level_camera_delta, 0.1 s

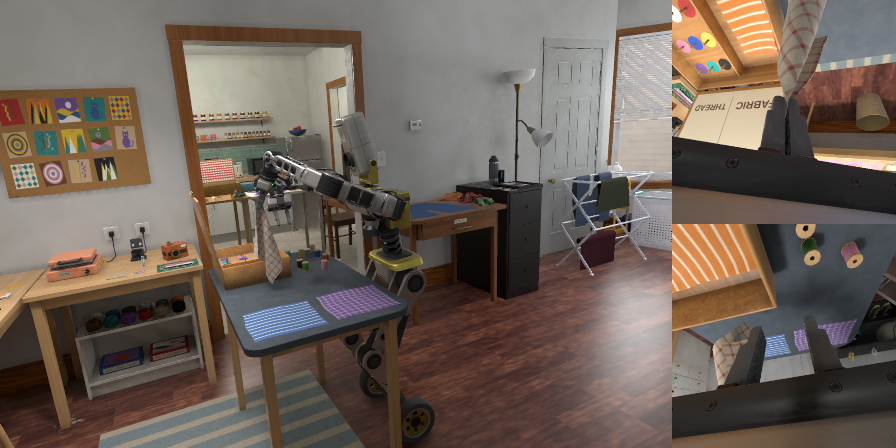R -276 384 1881, 21 85 -48, 92 0 40, 40. L -331 259 1629, -39 91 13, -9 10 -99, 2. Base. Camera 1416, -2 21 98, 100 7 0

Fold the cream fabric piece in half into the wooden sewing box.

R499501504502500500500 L495504505493515504498 B500500500
